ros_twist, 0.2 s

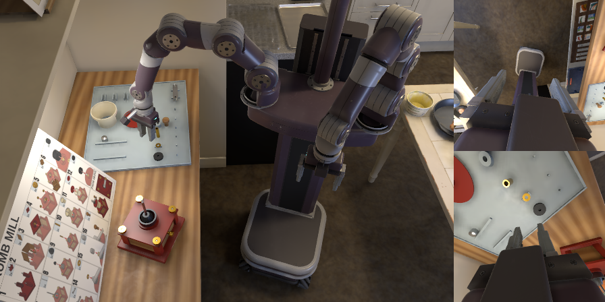R 175 -592 123, 9 -2 -100, 22 98 1, 34. L 346 56 336, 0 0 -100, 0 -100 0, 94. Base. Camera 1048 -1 1292, -60 -18 -78, -30 95 0

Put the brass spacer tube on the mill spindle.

right_twist: {linear: {x: -0.229, y: -0.017, z: -0.090}, angular: {x: 0.05, y: 0.17, z: -0.56}}
right_gripper: {position: 0.034}
left_twist: {linear: {x: -0.002, y: 0.000, z: 0.000}, angular: {x: 0.00, y: 0.00, z: 0.00}}
left_gripper: {position: 0.094}
cmd_vel: {linear: {x: 0.000, y: 0.000}, angular: {z: 0.00}}
